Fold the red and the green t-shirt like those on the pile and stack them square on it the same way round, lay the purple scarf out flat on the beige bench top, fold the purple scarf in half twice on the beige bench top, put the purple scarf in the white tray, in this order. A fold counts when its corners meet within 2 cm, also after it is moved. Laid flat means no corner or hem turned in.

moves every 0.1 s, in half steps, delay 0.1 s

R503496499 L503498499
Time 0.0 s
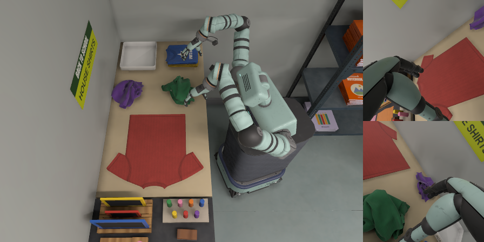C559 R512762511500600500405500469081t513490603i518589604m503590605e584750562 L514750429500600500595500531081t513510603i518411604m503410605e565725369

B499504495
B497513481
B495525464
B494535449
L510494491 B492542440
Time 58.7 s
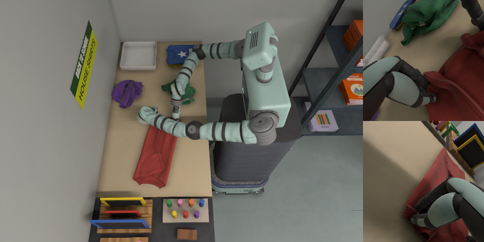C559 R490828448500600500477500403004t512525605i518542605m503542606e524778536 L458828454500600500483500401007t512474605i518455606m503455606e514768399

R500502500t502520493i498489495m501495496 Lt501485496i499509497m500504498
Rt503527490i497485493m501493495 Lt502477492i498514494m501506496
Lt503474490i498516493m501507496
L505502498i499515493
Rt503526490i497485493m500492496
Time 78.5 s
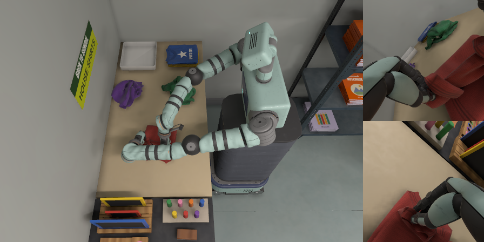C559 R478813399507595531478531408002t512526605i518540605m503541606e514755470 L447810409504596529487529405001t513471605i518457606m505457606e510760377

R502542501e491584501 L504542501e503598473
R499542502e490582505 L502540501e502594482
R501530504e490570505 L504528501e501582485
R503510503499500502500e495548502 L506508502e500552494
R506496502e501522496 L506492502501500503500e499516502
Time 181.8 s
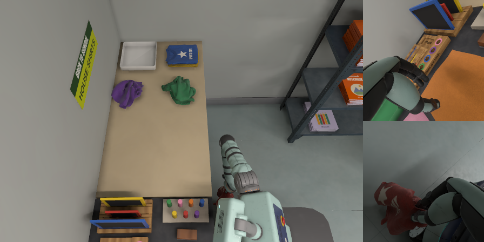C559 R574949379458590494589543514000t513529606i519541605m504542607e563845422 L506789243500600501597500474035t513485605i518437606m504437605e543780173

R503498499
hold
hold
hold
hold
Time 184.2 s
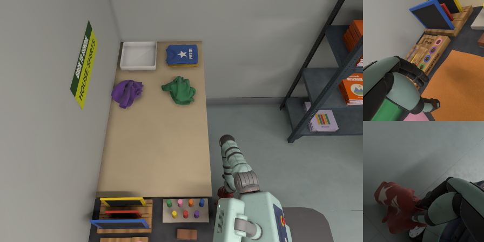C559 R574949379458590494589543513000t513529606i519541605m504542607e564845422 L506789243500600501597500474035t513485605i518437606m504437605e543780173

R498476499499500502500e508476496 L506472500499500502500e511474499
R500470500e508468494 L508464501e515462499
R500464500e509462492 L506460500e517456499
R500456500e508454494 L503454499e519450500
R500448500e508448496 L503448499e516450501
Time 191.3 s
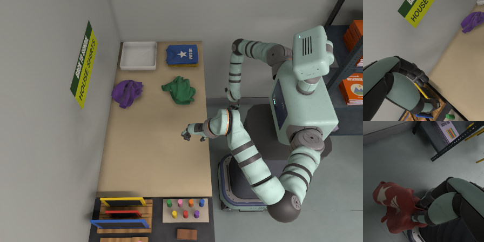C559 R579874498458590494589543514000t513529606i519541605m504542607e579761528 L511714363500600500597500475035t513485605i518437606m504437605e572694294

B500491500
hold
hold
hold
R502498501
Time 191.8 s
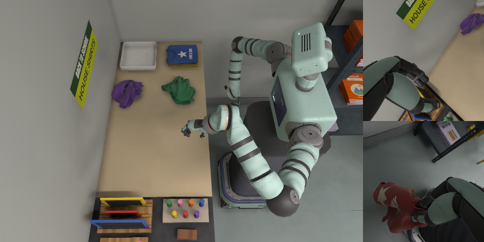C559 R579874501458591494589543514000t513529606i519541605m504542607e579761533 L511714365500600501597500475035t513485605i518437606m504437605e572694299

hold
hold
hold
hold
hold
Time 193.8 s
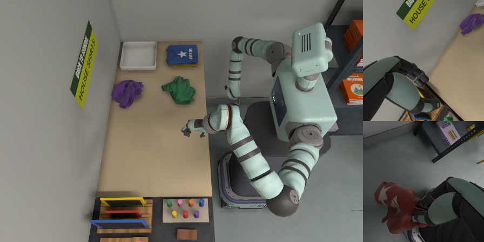C559 R579874501458590494589543514000t513529606i519541605m504542607e580761532 L511714365500600500597500475035t513485605i518437606m504437605e572694299

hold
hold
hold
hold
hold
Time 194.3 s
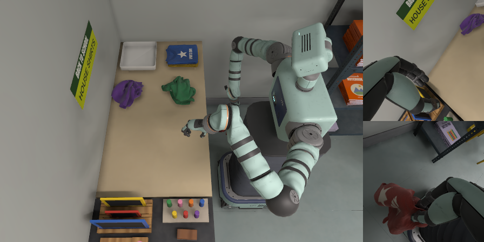C559 R579874501458590494589543514000t513529606i519541605m504542607e580761532 L511714365500600500597500475035t513485605i518437606m504437605e572694299

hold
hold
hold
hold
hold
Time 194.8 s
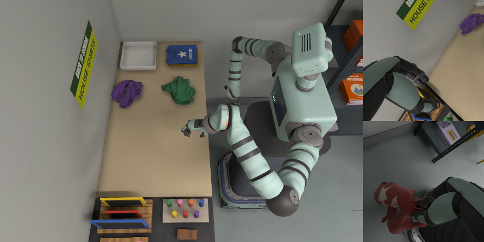C559 R579874501458590494589543514000t513529606i519541605m504542607e580761532 L511714365500600500597500475035t513485605i518437606m504437605e572694299

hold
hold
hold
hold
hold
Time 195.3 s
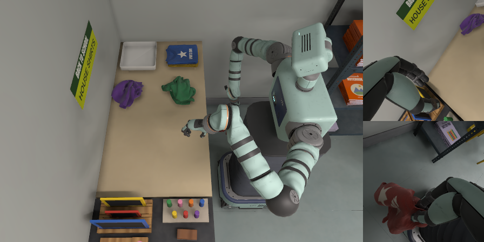C559 R579874501458590494589543514000t513529606i519541605m504542607e580761532 L511714365500600500597500475035t513485605i518437606m504437605e572694299

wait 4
Re532510511
Re561520519
Re570524518
Re570526511
Re572526506
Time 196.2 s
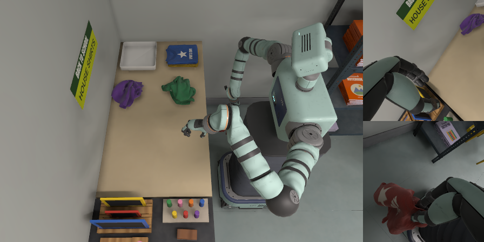C559 R579874501458591494590542514000t513529606i519541605m504542607e590765535 L511714365500600501597500475035t513485605i518437606m504437605e572694299

R501498498e572530499
R501498498e574532494
Re574532487
Re575534479
Re575536471
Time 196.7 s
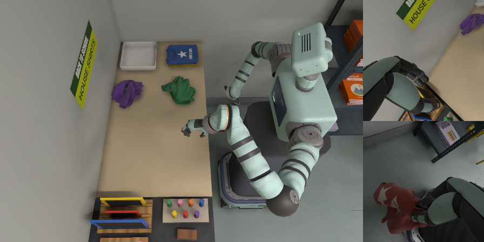C559 R579874501459591494590542514000t513529606i519541605m504542607e614775533 L511714365500600501597500475035t513485605i518437606m504437605e572694299

Re574538462
R499490502502502501500e564532461 L503498499t500503500i500497500m500497500
R497468503501510498500e537508485 L504502499501502504500t500508500i500491500m500492500
R492444504499520497500e511486512 L507506498502502507500t500513500i500486500m500486500
R489424507500528494500e499472529 L508512496504504508500t500517500i500483500m500483500
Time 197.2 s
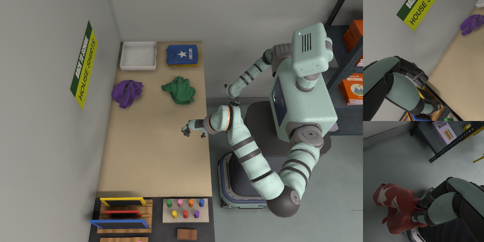C559 R579870502459591496591541509000t513529606i519541605m504542607e627780527 L511715365498600501596503474044t513489605i518432606m504432606e572694299

R489410507499532491500e491466533 L508514496503504510500t500518499i500483499m500482500
R486404504497532490500 L510514497502504511500t500515498i500488498m500486499
R487406502497534490500 L511514498503504510500i500492498
R487406502499534491500 L510516497503506510500
R485406501499534491500 L508516496503506510500i500498500m500499500
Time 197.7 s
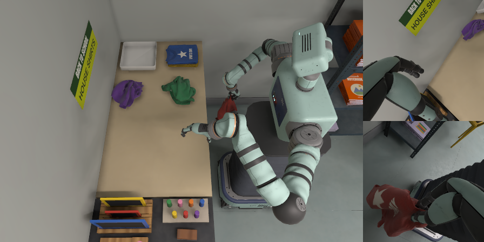C559 R575846503467594506592534480000t513529606i519541605m504542607e624770537 L513720365489599504595512470081t513510603i518412604m503411605e577697295

R484406499498534489500e468448533 L508518496503504510500
R484406497495534490500 L510518497504504512500
R484406499494534492500 L510518497504506512500
R484406497494534492500 L510520497504506512500
R483404494492534491500 L508522496507506511500
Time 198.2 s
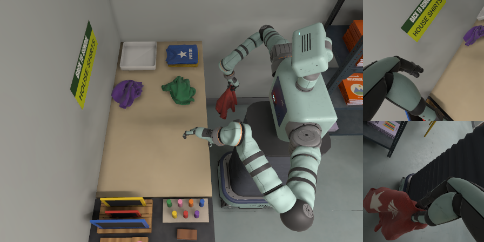C559 R571820504478597512583525451000t512529606i519541605m504542607e617754546 L514725364478597508591523466081t513511603i518411604m503410605e583701291

R482404490491534490500e483432519 L508522496506506513500
R483406488492534493500e487438513 L508524496506506513500
R484406486492534493500 L508524496504506512500
R482404483490534492500 L508524496504506512500
R481404483490534492500 L508526496506506513500
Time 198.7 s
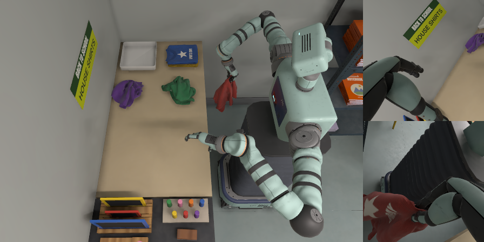C559 R566792500489599510563515424000t512529606i519541605m504542607e612730551 L515733364467593515585537462081t513511603i518411604m503411605e591704287

R479406480492534493500 L508526496506506513500
R479408480492536493500 L508526496506506513500
R477410480492536493500 L506526496506504513500
R476410477491534495500 L508526496506506513500
R472410476489534496500 L508524496506506513500
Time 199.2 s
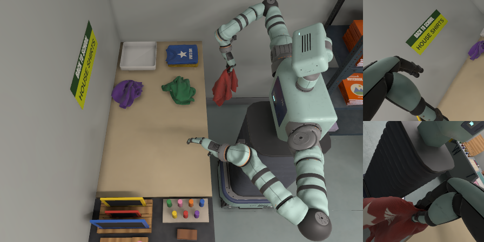C559 R561770495497600506539507408000t511529606i519540605m504542607e611716551 L516740363457588522578548461081t513511603i518411604m503411605e596706285

R471410473488534498500 L508524496507506511500
R470408471490534499500e487502500 L508526496507506511500
R467406466489532501500e471540505 L508528494506506513500
R462404457489532501500e451542502 L506526496506506513500
R459406454489532501500e447506495 L506526496506506513500
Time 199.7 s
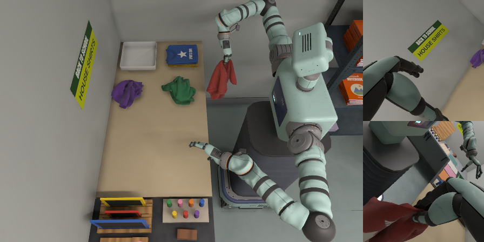C559 R552745487498600497510497401000t511529606i519540605m504542607e608715550 L517748363450581530570559460081t513511603i518411604m503411605e600709283

R457408452489532501500e453470488 L506526496508506513500
R458412450487532500500e452468486 L508526496508508513500
R455418447487532502500e442484484 L508524496506508513500
R450426447489532502500e429496480 L508524496506506513500
R450438447489534501500 L507524498508506513500e519562494
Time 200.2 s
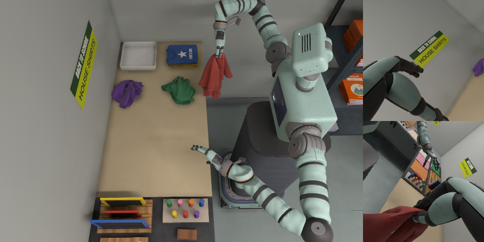C559 R540722473497599489480488403000t511529606i519540605m504543608e593711547 L518756362443572539560569460081t513511603i518411604m503411605e603719281

R448450448489532502500 L505524498509506511500
R443458449490530505500 L506522500507506511500
R442464448492530506500 L506520500507506511500
R438466447491530508500 L506520500507506511500
R432468445491528508500 L505520498508504509500
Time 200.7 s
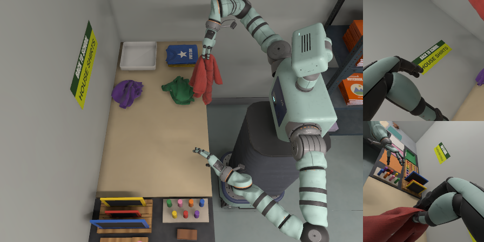C559 R522709457490598482451479415000t510529606i519540605m504543608e571709537 L519763362438562548549579462081t513511603i518411604m503411605e611745283

R428472446493528508500 L504520499508504509500
R424474444493530508500 L504520499508504509500
R420476443491530508500 L504520499508504509500
R416480442491528508500t505527489 L504520499508504509500e536606574
R412486443493528508500 L503518499508506509500
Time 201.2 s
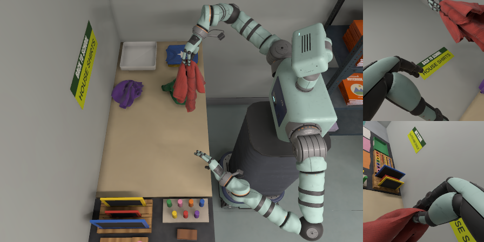C559 R503703442481596480434472430000t510529606i519540605m504543608e558705525 L520768362435554554542584466081t513511603i518411604m503411605e619767292

R417490446493528508500 L503516499506506508500
R435494457495522509500 L504512499506504508500
R457496471496514505500 L504504501
R480498489497508503500 L505498504501500503500
hold
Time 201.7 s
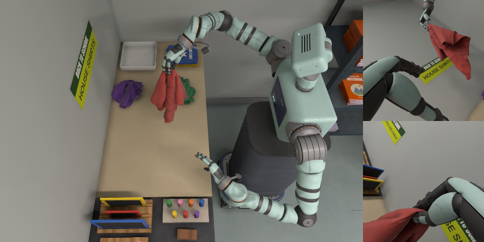C559 R485701430474594480423467445000t509529606i519540605m504543608e547703509 L520772361434547559535588469081t513511603i518411604m503411605e624783307

hold
R501498503
hold
L500498500
hold
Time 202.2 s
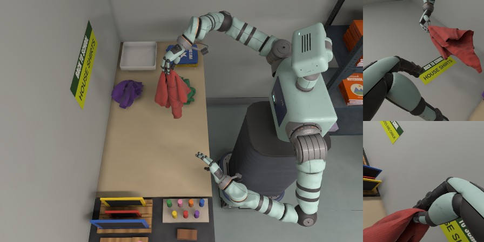C559 R484702431472594480423466446000t509529606i519540605m504543608e546703509 L520772362434547559535588469081t513511603i518411604m503411605e625783307

hold
hold
hold
hold
hold
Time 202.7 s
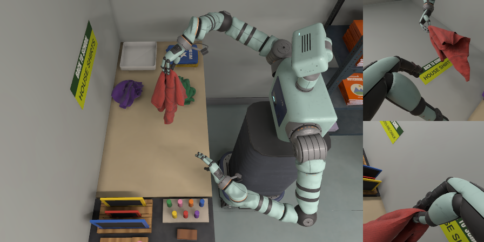C559 R484702431472594480423466446000t509529605i519540605m504543608e546703509 L520772362434547559535588469081t513511603i518411604m503411605e625784307

hold
hold
R504496501
hold
hold
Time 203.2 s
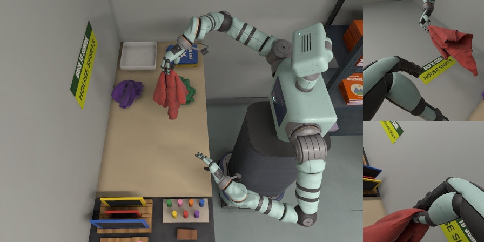C559 R484702431472594480423466446000t509529605i519540605m504543608e546703509 L520772362434547559535588469081t513511603i518411604m503411605e625784307

hold
hold
hold
hold
hold
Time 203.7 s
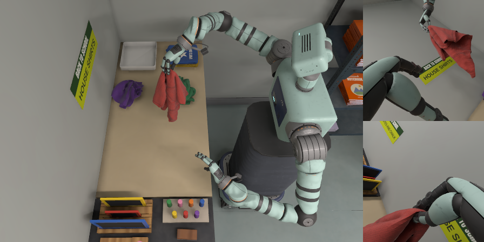C559 R484702431472594480423466446000t509529605i519540605m504543608e546703509 L520772362434547559535588469081t513511603i518411604m503411605e625784307

hold
hold
hold
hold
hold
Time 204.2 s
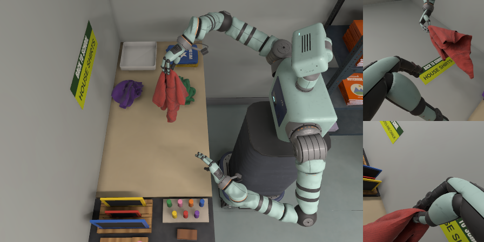C559 R484702431472594480423466446000t509529605i519540605m504543608e546703509 L520772362434547559535588469081t513511603i518411604m503411605e625784307

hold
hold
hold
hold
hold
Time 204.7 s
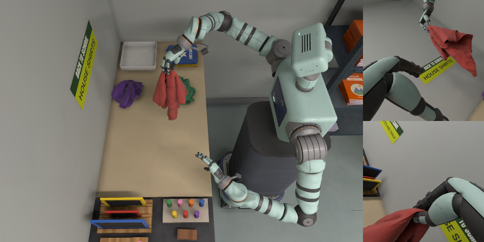C559 R484702431472594480423466446000t509529605i519540605m504543608e546703509 L520772362434547559535588469081t513511603i518411604m503411605e625784307

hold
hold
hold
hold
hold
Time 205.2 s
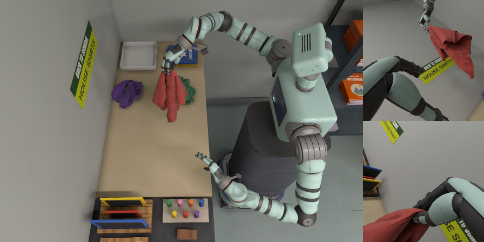C559 R484702431472594480423466446000t509529605i519540605m504543608e546703509 L520772362434547559535588469081t513511603i518411604m503411605e625784307

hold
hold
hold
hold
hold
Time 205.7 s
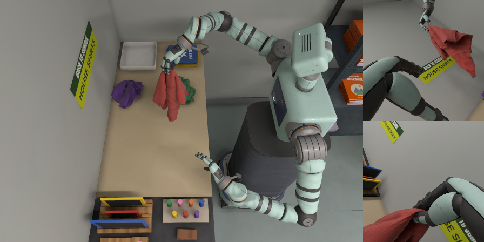C559 R484702431472594480423466446000t509529605i519540605m504543608e546703509 L520772362434547559535588469081t513511603i518411604m503411605e625784307

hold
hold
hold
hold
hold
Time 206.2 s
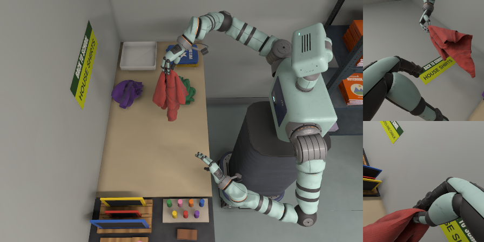C559 R484702431472594480423466446000t509529605i519540605m504543608e546703509 L520772362434547559535588469081t513511603i518411604m503411605e625784307

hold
R503496497500506500500 L501496503507500498500
R503494492500514500500 L500494506516498495500
R502492488501518503500 L501492511523496493500
R503492484502522501500 L500490513527496490500
R503492484500524500500 L500490513529496491500
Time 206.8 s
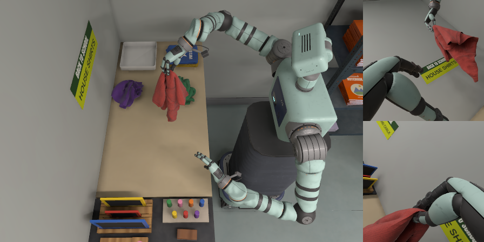C559 R484701429470594483419466452000t509529605i519540605m504543608e546701507 L520771363434542563538590479081t513511603i518411604m503411605e625786311

R501492484499526502500 L500492513529496491500
R501492484500526500500 L500492513529496491500
R503492484500524500500 L500490513529496491500
R503492484500524500500 L499490515529494491500
R503492484500524500500 L499490515529496491500
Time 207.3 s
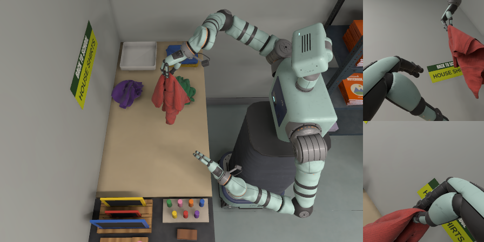C559 R484700424467594490410466473000t509529605i519539605m504543608e545694500 L519769366435530570547588506081t513511603i518411604m503411605e626791318

R503492484501524503500 L500490513529496491500
R501492484501524503500 L500492513529496491500
R501492484500524500500 L499492515529496489500
R503492484500524500500 L499490515529494489500
R503492484500524500500 L499490515529494491500
